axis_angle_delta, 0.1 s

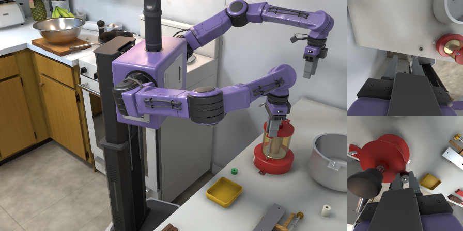R 515 -41 1003, 0 0 -100, 34 -94 0, 22. L 618 299 1102, 0 0 -100, -34 -94 0, 40. Base. Camera 527 -1101 1662, -29 81 -51, 94 34 0

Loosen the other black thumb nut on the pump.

right position: 0.0 -0.1 0.1; rotation: -0.01 0.01 1.00 0.9; gripper: 0.1
left position: 0.0 0.0 0.0; rotation: -0.10 0.40 0.91 0.1
base: 0.0 0.0 0.0
